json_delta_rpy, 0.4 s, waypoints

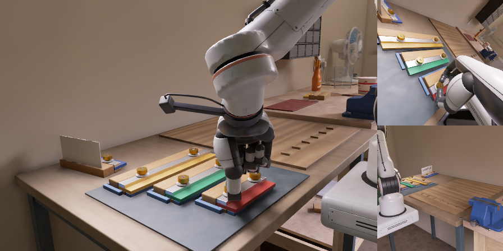R 300 381 32, -1 0 -100, 54 -84 0, 7, tips 20 46 154, 26 83 156, 9 64 88, -14 62 78, -32 60 71. Camera -38 858 317, 67 -71 -24, -73 -68 -4

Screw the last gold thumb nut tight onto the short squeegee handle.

{"arm": {"position": {"x": 0.8, "y": -0.2, "z": 0.5}, "rotation": {"roll": 0.1, "pitch": 0.2, "yaw": -2.6}, "grip": 0.00, "thumb": {"thumb_x": 7.6, "thumb_y": 21.5, "thumb_z": -10.0}, "index": {"index_x": 3.3, "index_y": -18.0, "index_z": -9.5}, "middle": {"middle_x": 0.0, "middle_y": 1.0, "middle_z": -0.6}, "ring": {"ring_x": -1.0, "ring_y": -0.9, "ring_z": 0.8}, "little": {"little_x": 0.6, "little_y": 0.0, "little_z": 0.6}}}
